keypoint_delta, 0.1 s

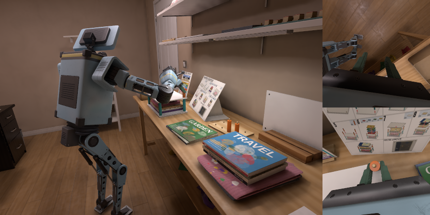R 158 350 1451, 54 82 18, 31 1 -95, 23. L -540 244 1737, 2 100 -1, 64 0 77, 50. Base. Camera 535, -2 31 95, 100 7 0

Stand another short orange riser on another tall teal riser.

R500501500493500522507500478 L500500500 B500500500
